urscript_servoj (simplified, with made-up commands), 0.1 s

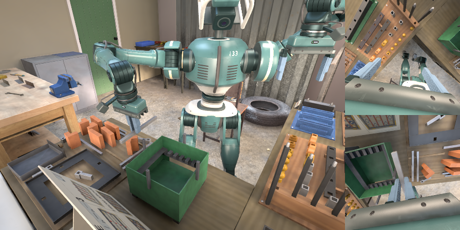R joints 110 56 -108 96 -72 92 -118, 451 -292 227, -13 5 -99, -40 -92 1, 11. L joints -13 134 40 114 -43 89 -135, 340 241 396, 0 0 -100, 0 -100 0, 110. Torso joints 424. Base. Camera 972 -78 574, -87 -14 -48, -14 99 -2
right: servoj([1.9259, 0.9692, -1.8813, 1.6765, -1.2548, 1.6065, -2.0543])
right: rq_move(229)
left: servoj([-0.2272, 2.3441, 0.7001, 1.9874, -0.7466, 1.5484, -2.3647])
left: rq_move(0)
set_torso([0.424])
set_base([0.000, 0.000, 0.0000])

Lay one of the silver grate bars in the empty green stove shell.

right: servoj([1.8917, 0.8173, -1.8715, 1.5360, -1.2286, 1.5809, -2.0311])
right: rq_move(255)
left: servoj([-0.2267, 2.3430, 0.7000, 1.9879, -0.7460, 1.5489, -2.3644])
set_base([0.000, 0.000, -0.0001])
